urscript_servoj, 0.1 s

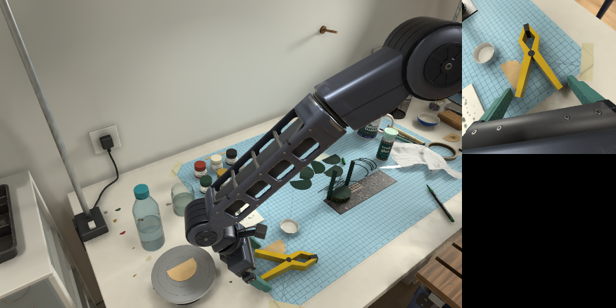R joints -51 60 11 78 -13 79 1, 546 526 17, -24 -53 -81, -91 42 0, 110. Camera 188 843 725, 67 -43 -61, -54 -84 0
servoj([-0.8880, 1.0447, 0.1922, 1.3631, -0.2292, 1.3818, 0.0226])
rq_move(1)

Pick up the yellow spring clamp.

rq_move(94)
